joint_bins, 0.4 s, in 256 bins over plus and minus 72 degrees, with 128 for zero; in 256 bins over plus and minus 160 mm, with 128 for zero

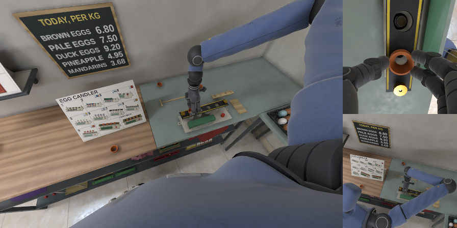R joints 103 46 -126 122 -66 0 -23, 572 -275 99, -13 -2 -99, -99 -8 13, 34, tips 0 -28 176, 15 28 177, -15 28 178. Torso joints 805. Base. Head -14 56. Camera 125 -25 788, 54 -13 -83, -25 -97 0

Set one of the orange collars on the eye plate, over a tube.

124 133 133 135 128 113 130 32 128 128 128 128 127 129 128 128 128 128 128 128 128 128 128
